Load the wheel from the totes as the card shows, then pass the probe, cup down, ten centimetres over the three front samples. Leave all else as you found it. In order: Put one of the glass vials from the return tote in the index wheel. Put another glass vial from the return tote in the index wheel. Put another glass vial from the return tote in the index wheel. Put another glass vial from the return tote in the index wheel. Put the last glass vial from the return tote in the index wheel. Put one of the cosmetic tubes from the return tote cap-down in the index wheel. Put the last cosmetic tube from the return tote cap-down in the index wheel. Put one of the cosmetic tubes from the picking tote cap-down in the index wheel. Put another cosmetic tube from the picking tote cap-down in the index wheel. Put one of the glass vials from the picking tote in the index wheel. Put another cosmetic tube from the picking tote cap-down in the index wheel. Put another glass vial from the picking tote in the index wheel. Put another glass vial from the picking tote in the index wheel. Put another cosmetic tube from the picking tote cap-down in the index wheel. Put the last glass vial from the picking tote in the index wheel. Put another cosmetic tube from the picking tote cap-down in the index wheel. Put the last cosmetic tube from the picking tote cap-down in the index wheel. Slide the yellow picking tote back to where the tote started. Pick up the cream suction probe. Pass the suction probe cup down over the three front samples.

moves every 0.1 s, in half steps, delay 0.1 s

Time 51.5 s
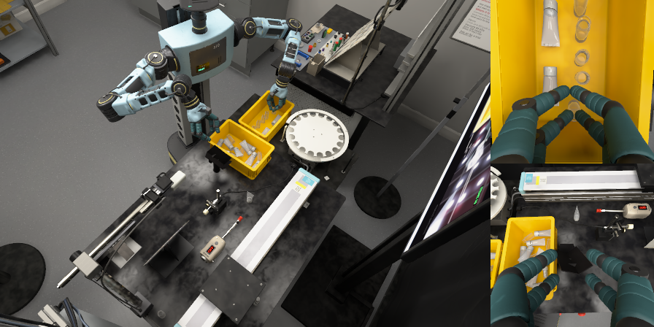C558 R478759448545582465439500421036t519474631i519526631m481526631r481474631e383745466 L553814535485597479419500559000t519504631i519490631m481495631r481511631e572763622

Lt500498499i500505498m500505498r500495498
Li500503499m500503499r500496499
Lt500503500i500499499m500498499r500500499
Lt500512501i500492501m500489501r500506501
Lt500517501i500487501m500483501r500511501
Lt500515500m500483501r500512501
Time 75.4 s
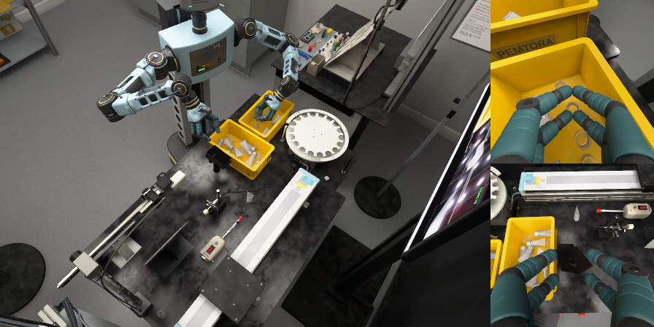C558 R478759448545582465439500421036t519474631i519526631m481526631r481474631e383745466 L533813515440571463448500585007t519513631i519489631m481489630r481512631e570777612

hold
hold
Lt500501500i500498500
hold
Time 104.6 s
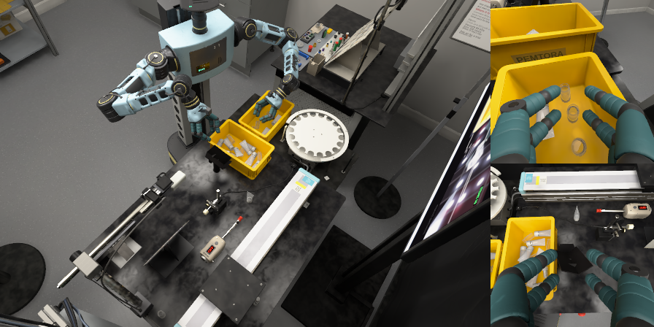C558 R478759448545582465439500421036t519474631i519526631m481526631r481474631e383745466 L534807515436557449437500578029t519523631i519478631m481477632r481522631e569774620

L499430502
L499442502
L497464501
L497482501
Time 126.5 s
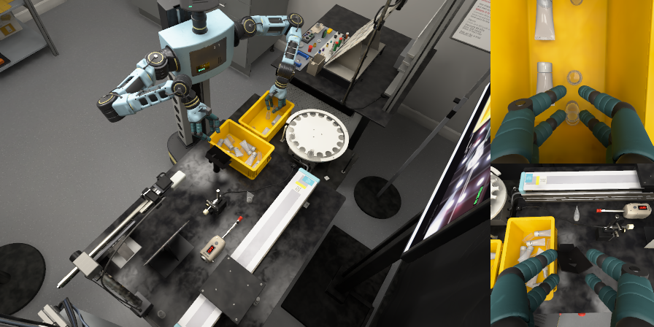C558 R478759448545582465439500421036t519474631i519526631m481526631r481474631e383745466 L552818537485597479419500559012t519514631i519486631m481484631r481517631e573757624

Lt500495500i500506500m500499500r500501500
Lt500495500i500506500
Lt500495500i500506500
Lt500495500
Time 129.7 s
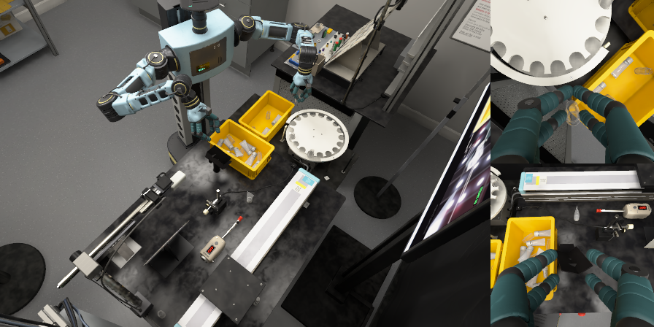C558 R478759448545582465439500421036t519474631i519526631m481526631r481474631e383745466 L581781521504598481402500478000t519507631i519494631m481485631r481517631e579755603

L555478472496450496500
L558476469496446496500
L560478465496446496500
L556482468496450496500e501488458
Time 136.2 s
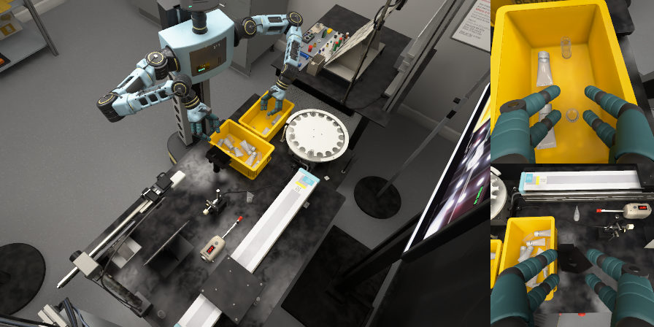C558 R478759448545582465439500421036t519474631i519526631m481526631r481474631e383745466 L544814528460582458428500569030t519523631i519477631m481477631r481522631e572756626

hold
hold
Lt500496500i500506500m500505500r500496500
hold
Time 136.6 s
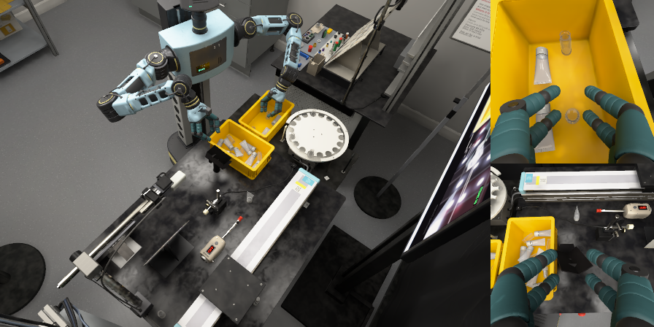C558 R478759448545582465439500421036t519474631i519526631m481526631r481474631e383745466 L544816528460582458428500569029t519523631i519477631m481477631r481522631e572757626

Lt500496500i500506500r500496500
Lt500496500i500506500m500505500r500496500
Lt500496500i500506500m500504500r500496500
Lt500496500i500506500m500504500r500496500
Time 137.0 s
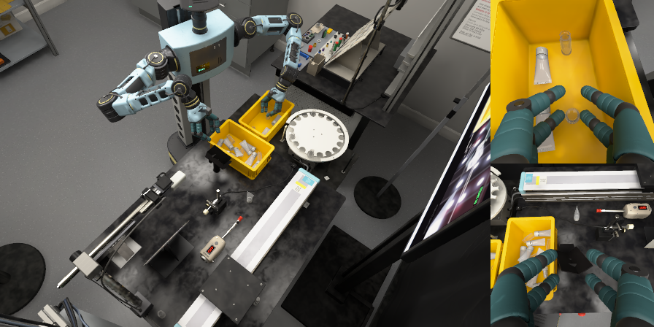C558 R478759448545582465439500421036t519474631i519526631m481526631r481474631e383745466 L544816528460582458428500569017t519518631i519484631m481483631r481518631e572757626

Lt500496500i500506500m500505500r500496500
Lt500496500i500506500m500499500r500501500
Lt500496500i500506500m500499500r500501500
Lt500496501i500506500
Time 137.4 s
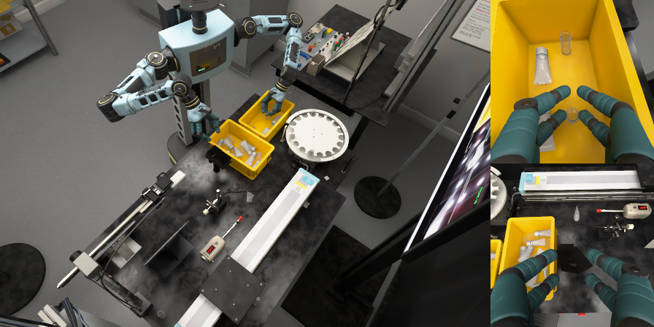C558 R478759448545582465439500421036t519474631i519526631m481526631r481474631e383745466 L544816528460582458428500569005t519513631i519491631m481484631r481517631e572757626

Lt500496501
Lt500495500
Lt500497499i500502499m500502499r500498499
Lt500495498i500507497m500508498r500492498
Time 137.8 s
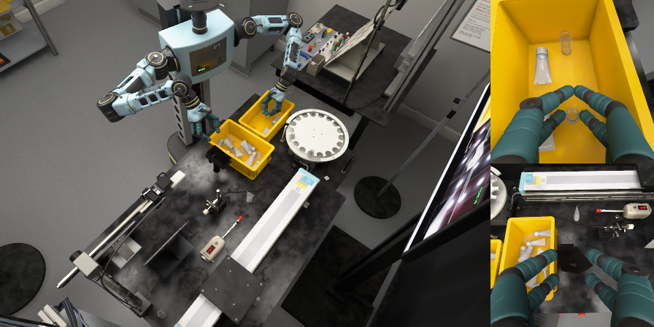C558 R478759448545582465439500421036t519474631i519526631m481526631r481474631e383745466 L544816528460582458428500569000t519508632i519495632m481484631r481517631e572757626

Lt500496498i500507497m500507498r500493498
Li500507497
hold
hold
L499476502
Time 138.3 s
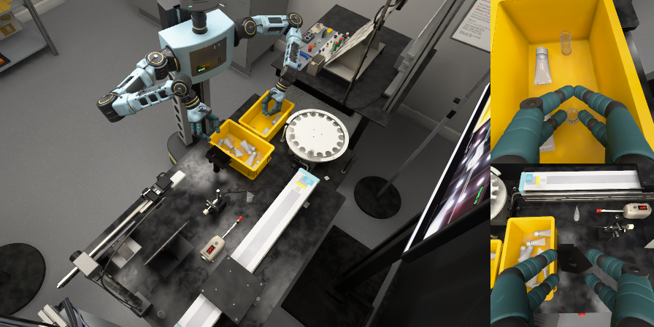C558 R478759448545582465439500421036t519474631i519526631m481526631r481474631e383745466 L544816528460582458428500569000t519508631i519495632m481485631r481516631e572757626

L499448502
L499416502t500497498
L500398500i500506497
L504390493500496500500
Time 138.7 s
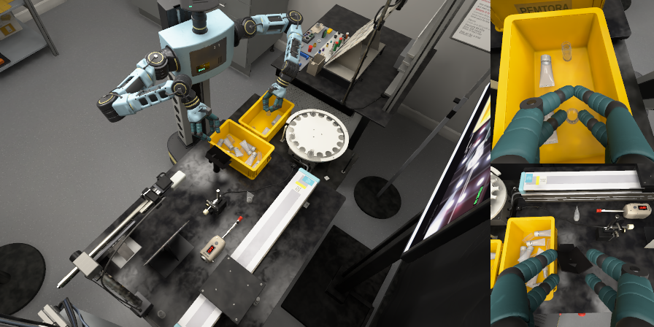C558 R478759448545582465439500421036t519474631i519526631m481526631r481474631e383745466 L544807528461582458427500569000t519508631i519496631m481485631r481516631e572755627

L515392483503490499500t500497499
L533404461505480498500t500497499e518512455
L554418438508468497500i500505498e525524428
L574432414511454496500t500497499
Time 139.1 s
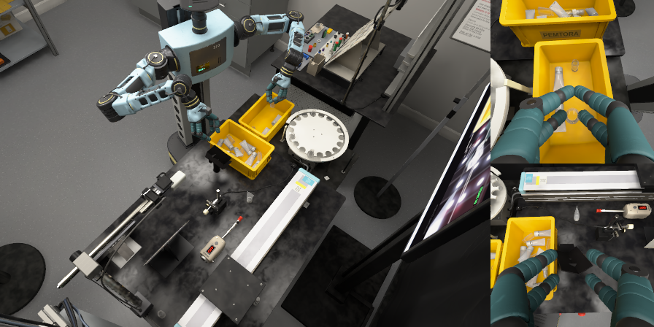C558 R478759448545582465439500421036t519474631i519526631m481526631r481474631e383745466 L550787522466584457421499561000t519509631i519496631m481485631r481516631e575754621

L589440399511444496500
L596448389509438496500
L598452386505436494500i500504498
L599460384504436493500t500498499
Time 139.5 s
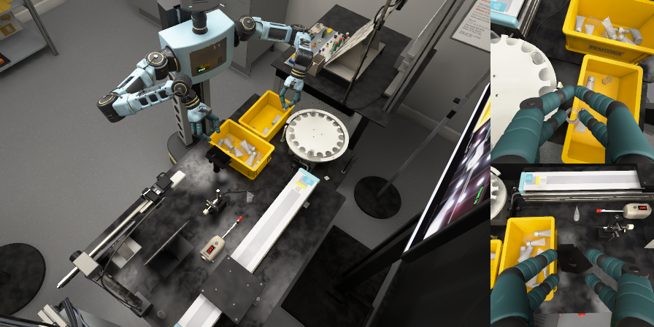C558 R478759448545582465439500421036t519474631i519526631m481526631r481474631e383745466 L564779506480587454406497535000t519509631i519496631m481486631r481516631e578758606

L600464385502434492500
L601472383499432493500
L602478381495432493500e480470389
L604486382492432494500
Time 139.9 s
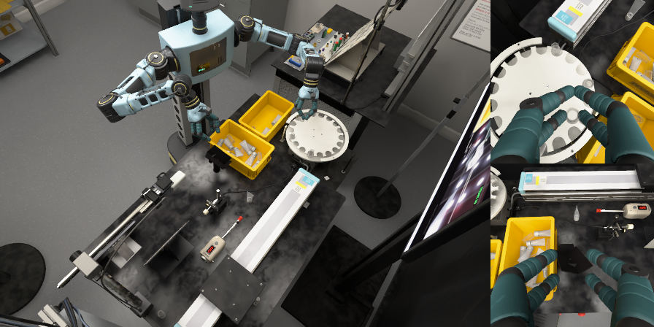C558 R478759448545582465439500421036t519474631i519526631m481526631r481474631e383745466 L582773486500588453400499497000t519509631i519496631m481486631r481516631e578756584

L603492384488432492500i500504498
L601500388487434491500
L594510393487440491500
L576528415488452492500
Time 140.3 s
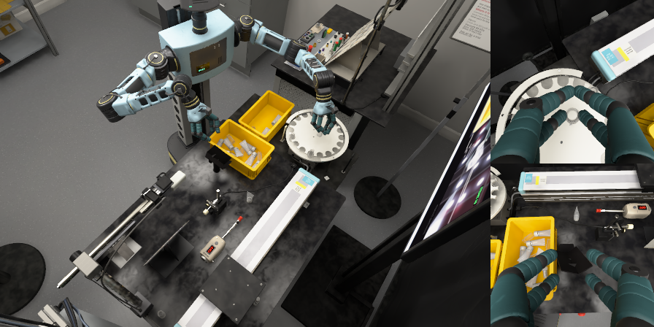C558 R478759448545582465439500421036t519474631i519526631m481526631r481474631e383745466 L601772465521586453409500459000t519509631i519496631m481486631r481516631e571750564

L556544438490464493500
L532558467492478494500
L517558484494488495500
L508544497
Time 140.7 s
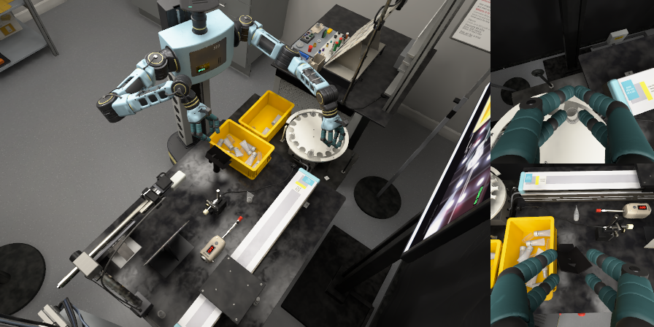C558 R478759447545582465439500421036t519474631i519526631m481526631r481474631e383745466 L610781454532583454419499442000t519509631i519496631m481486631r481516631e559747548

L504524502
L501508503499498497500
Li500503498
L498498504
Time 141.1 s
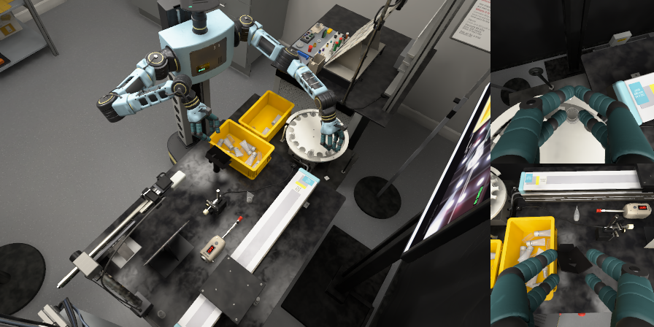C558 R478759448545582465439500421036t519474631i519526631m481526631r481474631e383745466 L611784454534582454419500441000t519509631i519496631m481486631r481516631e559748548

Lt500498499
L499500506
L499508506499500502500
L501516507498500504500
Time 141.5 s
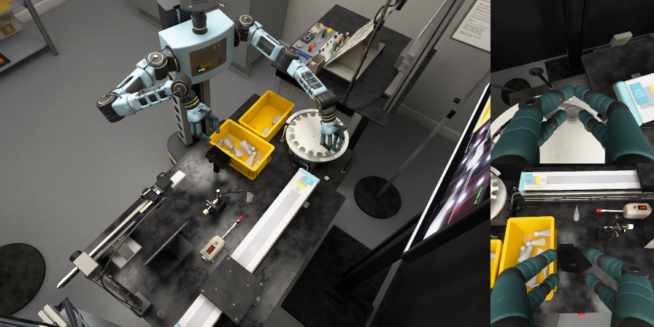C558 R478759447545582465439500421036t519474631i519526631m481526631r481474631e383745466 L611784454534582454420500440000t519509631i519496631m481486631r481516631e559748548

L502526505
L500530504
L498532504
L498528504
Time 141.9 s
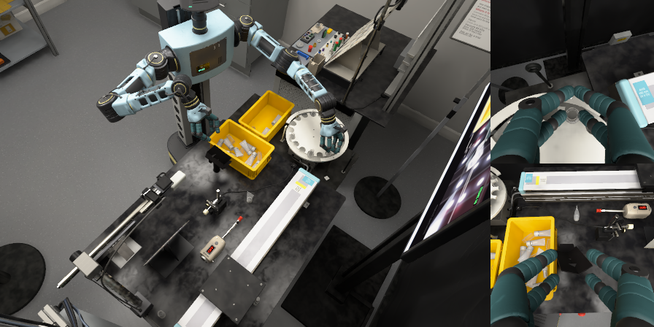C558 R478759447545582465439500421036t519474631i519526631m481526631r481474631e383745466 L611789454533582453420499440000t519509631i519496631m481486631r481516631e559750548

L499520506
hold
Lt500502500i500498500m500503499r500497499
L498498504t500509501i500489501m500498500r500501500
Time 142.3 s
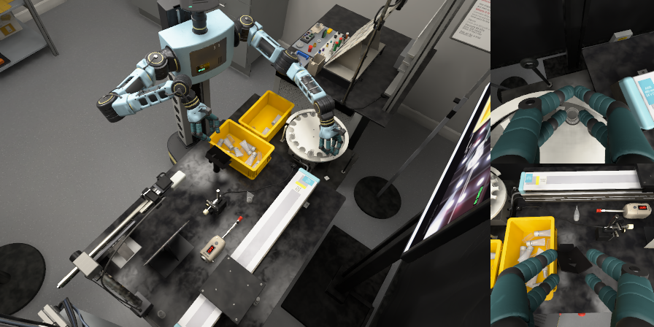C558 R478759447545582465439500421036t519474631i519526631m481526631r481474631e383745466 L612792454533582453420499440000t519509631i519495631m481486631r481516631e559752549

Lt500513500i500483500m500495500r500504500
Lt500511500i500484500m500494500r500504500
Lt500506500i500490500r500504500
Li500496500m500498500r500502500
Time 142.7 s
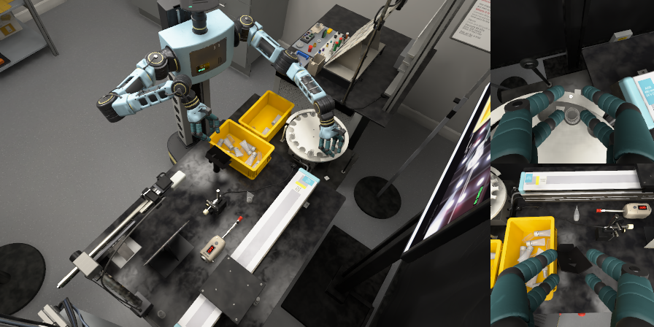C558 R478759447545582465439500421036t519474631i519526631m481526631r481474631e383745466 L612792454533582453420499440024t519521631i519481631m481481631r481519631e559752549

Lt500499500
L498494504t500499500
L497472505i500501500
L497446505501504498500
L490430511506512496500t500499500
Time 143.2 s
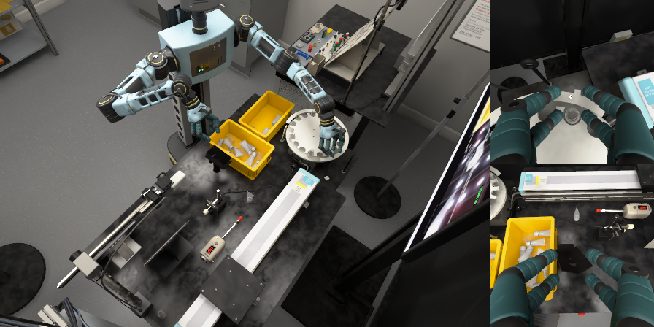C558 R478759447545582465439500421036t519474631i519526631m481526631r481474631e383745466 L611791454533582453420499441026t519521631i519479631m481480631r481520631e559752549

L481430515512522490500
L467448526522542482500e521478517
Re504502497 L454468533533560474500t500502500i500498500m500498500r500502500e526488529
L441486542542578470500
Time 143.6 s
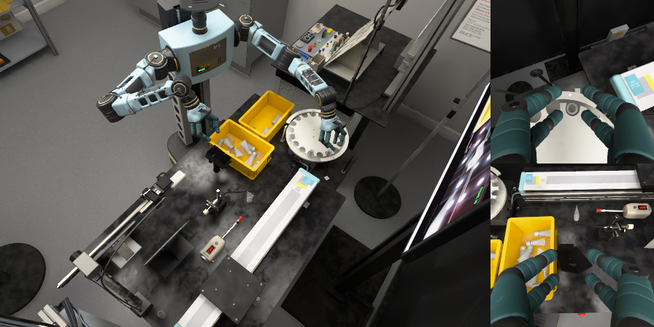C558 R478759447545582465439500421036t519474631i519526631m481526631r481474631e383745466 L609779456532583455413507451025t519520631i519479631m481480631r481520631e561748550

L432500546548588466500m500498500r500502500
L429502547551596465500
L427504548551598465500
L427506548549600469500
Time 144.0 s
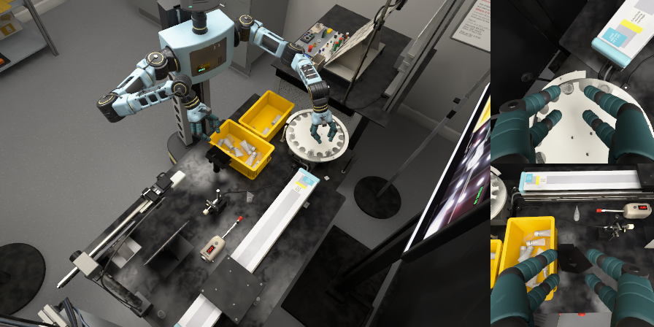C558 R478759447545582465439500421036t519474631i519526631m481526631r481474631e383745466 L596778464529589464407535511029t519522631i519478631m481478631r481522631e567748558

L428508549550598471500
L435510544545590478500
L445510537539578481500e505490507
L459508529529558488500
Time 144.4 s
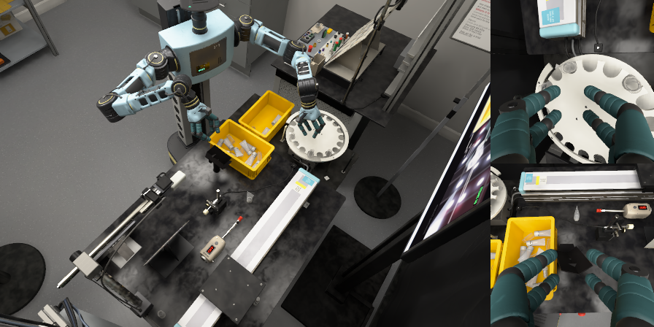C558 R478759448545582465439500421036t519474631i519526631m481526631r481474631e383745466 L586779471527592472432539563029t519522631i519477631m481478631r481523631e569748561

L468506524522546491500
L462506526524552492500
L453512532531568491500
L442514540538584490500
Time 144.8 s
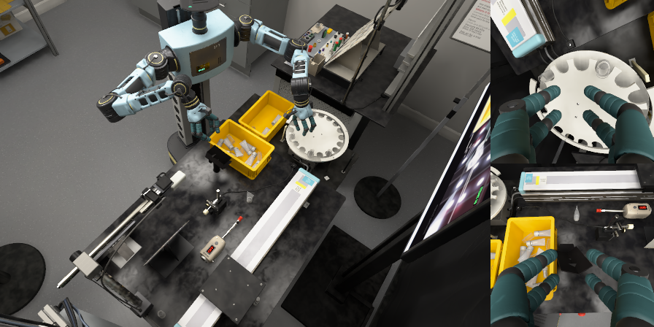C558 R478759447545582465439500421036t519474631i519526631m481526631r481474631e383745466 L579780475526594478461531586029t519522631i519477631m481478631r481523631e570746562

L434518543541596489500
L433520545543600490500
L434520543539596493500e500496500
L446518536533578496500e499492497
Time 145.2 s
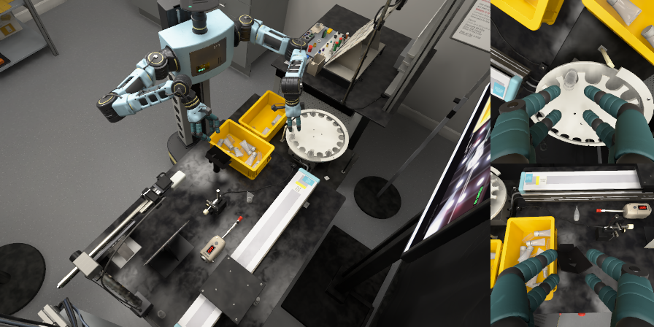C558 R478759447545582465439500421036t519474631i519526631m481526631r481474631e383745466 L568783482523596487514510599029t519522631i519477631m481478631r481523631e570747563

L459514529525560499500
L466512523521550502500
L465512525521554502500
L453518532526570502500
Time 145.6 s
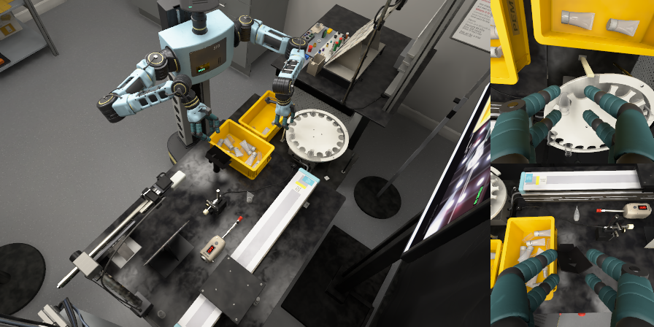C558 R478759447545582465439500421036t519474631i519526631m481526631r481474631e383746466 L560786487521598494553493584029t519522631i519477631m481478631r481523631e570746563

L443524538532588503500e498494495
L433530545537600507500e497488492
L430532545538604510500e495492488
Re504502497 L427536546538606514500e493488487
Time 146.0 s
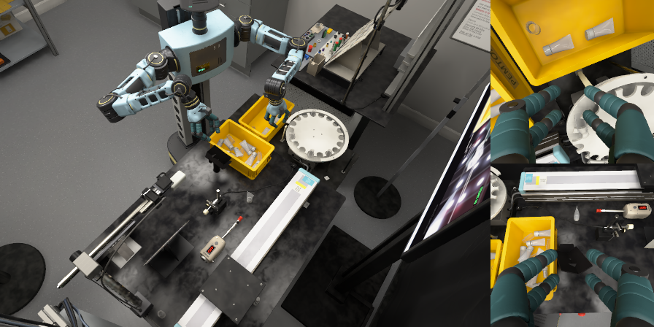C558 R478759447545582465439500421036t519474631i519526631m481526631r481474631e383745466 L550790493519598502586482547029t519522631i519477631m481478631r481523631e570745562

L429538547537606516500e491492487
L432538546536606518500e488500480
L433536545534600517500e487510478
L444530537529584514500e484496478
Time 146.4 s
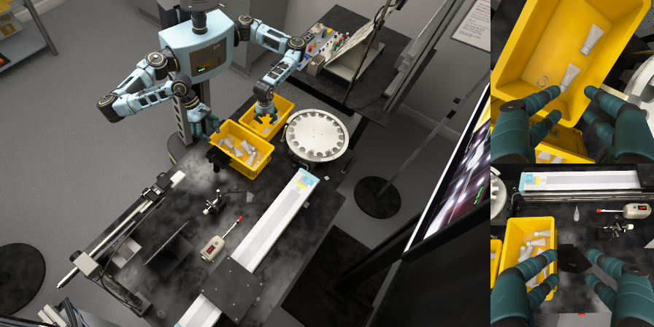C558 R478759447545582465439500421036t519474631i519526631m481526631r481474631e383746466 L536798502515598515596489474029t519522631i519477631m481478631r481523631e568744559

L457524528521562511500e488490483
L476512517512536508500e492490489
Le497498496
hold
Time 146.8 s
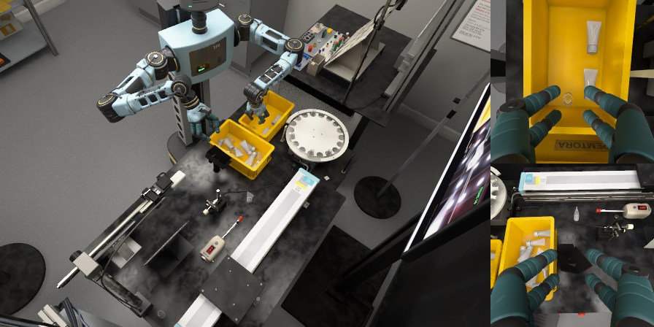C558 R478759447545582465439500421036t519474631i519526631m481526631r481474631e383745466 L530801507516597521582499442029t519522631i519477631m481478631r481523631e567743557

hold
L501500503
hold
hold
L501516503
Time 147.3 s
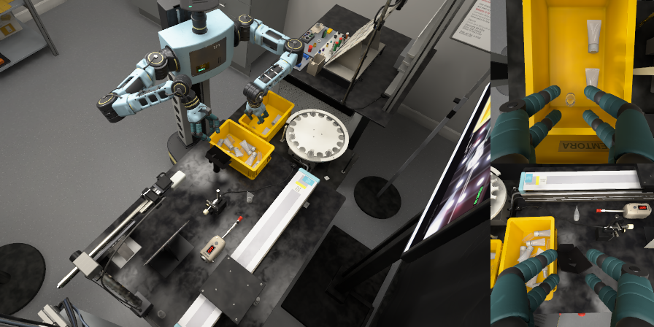C558 R478759447545582465439500421036t519474631i519526631m481526631r481474631e383745466 L529801507515597521581500441029t519522631i519477631m481478631r481523631e567743557

L501534503
L500544504
L498544504500500500500
L498544504
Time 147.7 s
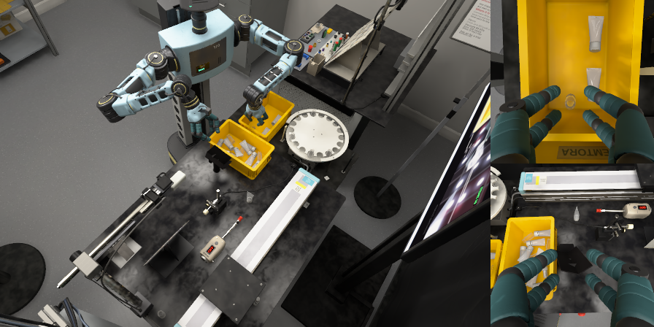C558 R478759447545582465439500421036t519474631i519526631m481526631r481474631e383745466 L529806507515597521581500441029t519522631i519477631m481478631r481523631e566745557

L499546502
L501546503
L501540503
L501526503e497504496
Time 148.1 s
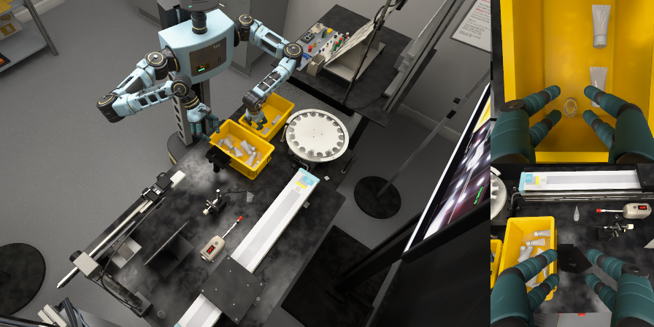C558 R478759447545582465439500421036t519474631i519526631m481526631r481474631e383745466 L529814507515596521581500441029t519522631i519477631m481478631r481523631e566749556

L501512503e497500496
hold
Lt500495500i500505500m500505500r500495500
hold
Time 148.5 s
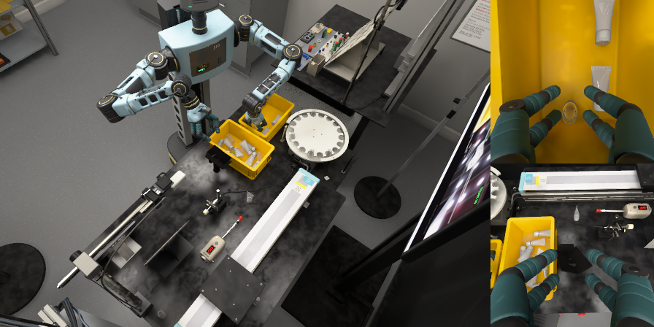C558 R478759447545582465439500421036t519474631i519526631m481526631r481474631e383745466 L529818507515597521581500441029t519522631i519477631m481478631r481523631e566750556

Lt500495500m500505500r500495500
Lt500495500i500505500m500505500r500495500
Lt500495500i500505500m500505500r500495500
Lt500495500i500505500m500505500r500495500
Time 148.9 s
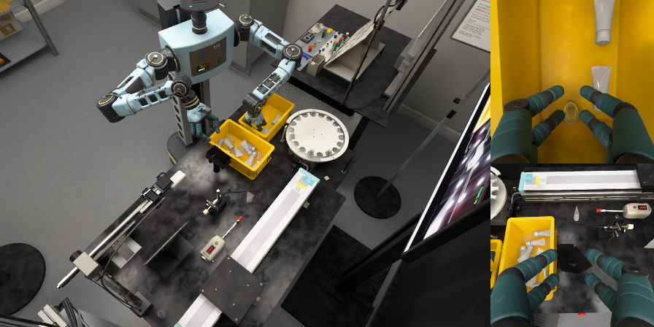C558 R478759447545582465439500421036t519474631i519526631m481526631r481474631e383745466 L529818507515597521581500441018t519517631i519482631m481483631r481517631e566750556

Lt500495500i500505500m500501500r500499500
Lt500495500i500505500
Lt500495500i500505500m500500499
Lt500495500i500505500
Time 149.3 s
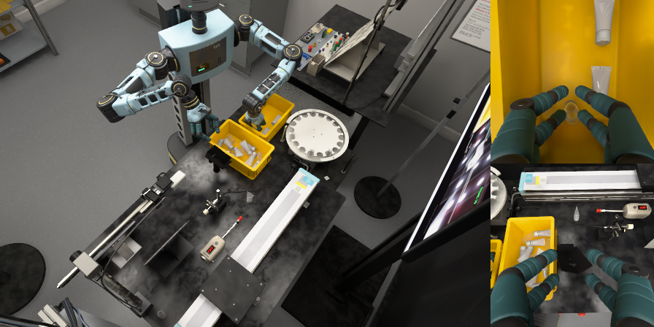C558 R478759447545582465439500421036t519474631i519526631m481526631r481474631e383745466 L529818507515597521581500441006t519510631i519488631m481484632r481516632e566750556

Lt500495500i500505500
Li500505500
Lt500498498i500504498m500505498r500494498
Lt500498498m500506498
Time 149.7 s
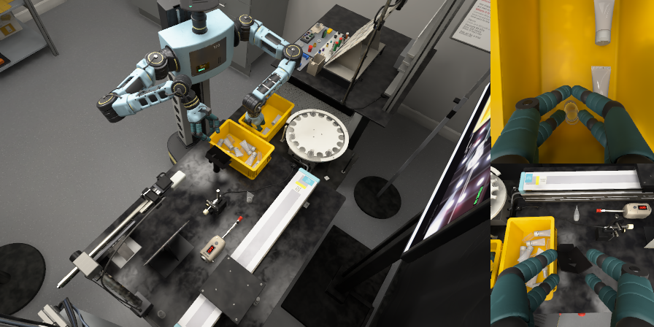C558 R478759447545582465439500421036t519474631i519526631m481526631r481474631e383745466 L529818507515597521581500441000t519506632i519492632m481484631r481516631e566750556

Lr500494498
Lm500505499
hold
hold
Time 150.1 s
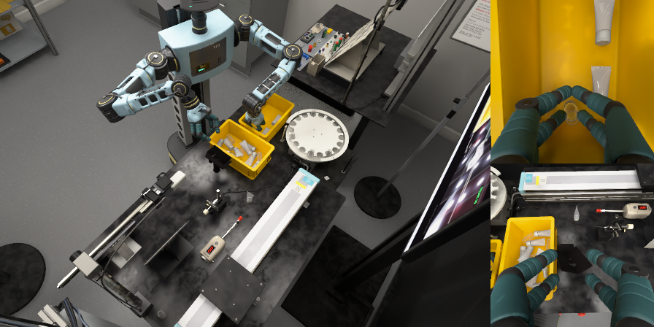C558 R478759447545582465439500421036t519474631i519526631m481526631r481474631e383745466 L529818507515597521581500441000t519506631i519493631m481485631r481515631e566750556

hold
hold
L501498503
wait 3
L501472503
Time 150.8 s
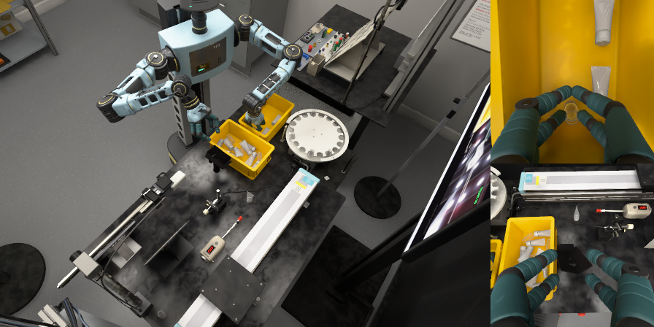C558 R478759447545582465439500421036t519474631i519526631m481526631r481474631e383745466 L529818507515597521581500441000t519506631i519493631m481485631r481514631e566750556

L501444503
L499410502
L499392502
L501382503e497430501
